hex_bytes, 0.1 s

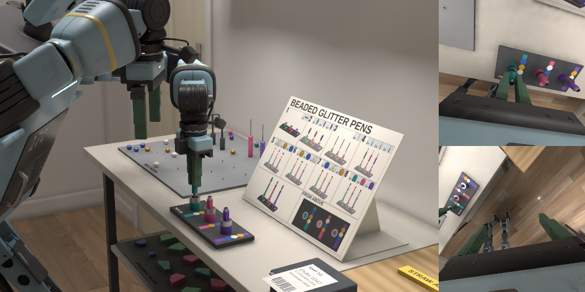R -132 321 1177, 0 100 0, -11 0 -99, 110. L -62 564 1529, 0 100 -1, 48 -1 -88, 14. Base. Camera 1454, 0 30 96, 100 0 0

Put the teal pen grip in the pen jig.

8008008008008008000007F97FD817800800800E7C800800800
